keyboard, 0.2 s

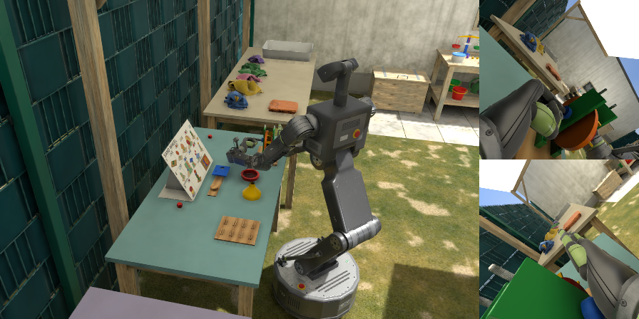R 206 1157 2244, -82 1 58, 58 0 82, 29, tips 56 104 74, 27 143 97, 4 153 102, -17 145 97, -40 123 85. L 147 1170 2161, 97 -4 25, 25 6 -97, 0, tips 21 -44 80, 18 -46 124, 6 -44 75, -10 -40 67, -22 -38 60. Base. Camera 1282, 1 52 86, 100 -2 0

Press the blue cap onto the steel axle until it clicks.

R> a6 r3 s2 q6 x1 L> index 0 -2 1
